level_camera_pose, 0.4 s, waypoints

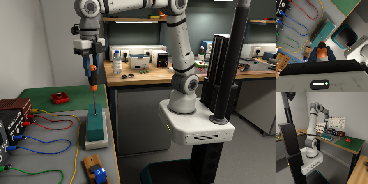R -170 211 678, 0 100 0, 57 0 82, 31. Base. Camera 481, 1 39 92, 100 -2 0
R458553420500600500557500582031 B500500500

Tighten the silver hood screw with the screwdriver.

R458553419500600500463500593021 B501500500
